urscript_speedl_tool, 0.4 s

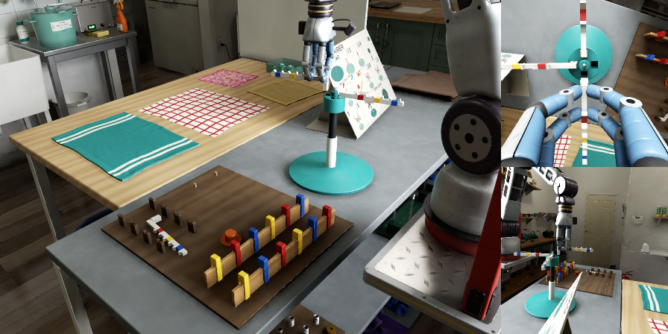R 161 355 1104, 0 100 -1, -44 -1 -90, 2, tips 18 -9 145, 18 9 145, -18 9 146, -18 -10 145. Base. Camera 1499, -2 49 87, 100 4 0

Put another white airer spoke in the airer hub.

speedl(in_tool([0.013, 0.001, 0.013, 0.02, -0.03, -0.01]), a=5)
rq_move(255)
set_thumb([0.000, 0.000, 0.000])
set_index([0.000, 0.000, 0.000])
set_middle([0.000, 0.000, 0.000])
set_ring([0.000, 0.000, 0.000])
set_base([0.000, 0.000, 0.000])
